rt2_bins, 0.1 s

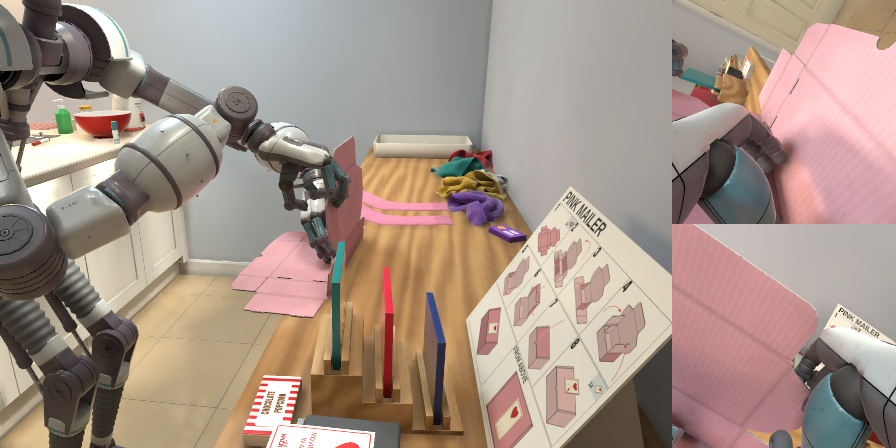R 742 -115 176, 23 -1 -97, 97 -7 23, 30, tips 24 25 134, 23 97 141, 9 54 93. L 742 54 24, 50 -8 -86, 8 100 -5, 80, tips 19 -9 153, 29 -109 154, 6 -110 154. Base. Camera 935 -1097 476, -15 94 -32, 99 16 -1

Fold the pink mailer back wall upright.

0 128 128 128 128 126 128 195 128 128 128 128 128 128 128 128 128 128 128 128 128 128 128 80 128 128 128 128 128 128 128 128 128 128 128 128
